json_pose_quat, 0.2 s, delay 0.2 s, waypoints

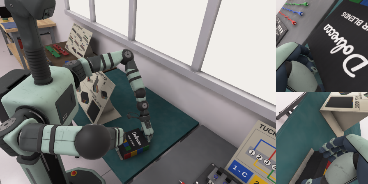R 326 34 923, 14 9 -99, -53 85 0, 58, tips 13 4 104, 17 74 105, 3 75 105, -10 75 102. L 474 141 865, -8 -6 -100, -61 79 0, 10, tips 15 -24 91, 15 -55 92, 5 -37 62, -8 -34 56. Base. Camera 485 -536 1689, -8 81 -59, 99 14 6
{"right": {"position": [0.326, 0.034, 0.923], "rotation": [0.080, -0.277, 0.957, 0.024], "gripper": 0.058, "thumb": [0.013, 0.004, 0.104], "index": [0.017, 0.074, 0.105], "middle": [0.003, 0.075, 0.105], "ring": [-0.010, 0.075, 0.102]}, "left": {"position": [0.474, 0.141, 0.865], "rotation": [0.047, 0.323, -0.945, 0.017], "gripper": 0.010, "thumb": [0.015, -0.024, 0.091], "index": [0.015, -0.055, 0.092], "middle": [0.005, -0.037, 0.062], "ring": [-0.008, -0.034, 0.056]}, "base": [0.000, 0.000, 0.000]}

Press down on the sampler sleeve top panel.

{"right": {"position": [0.348, 0.051, 0.921], "rotation": [0.080, -0.277, 0.957, 0.023], "index": [0.017, 0.075, 0.105], "ring": [-0.011, 0.076, 0.102]}, "left": {"rotation": [0.042, 0.323, -0.945, 0.016], "thumb": [0.015, -0.023, 0.090], "index": [0.014, -0.054, 0.091], "middle": [0.005, -0.037, 0.063], "ring": [-0.009, -0.034, 0.056]}}
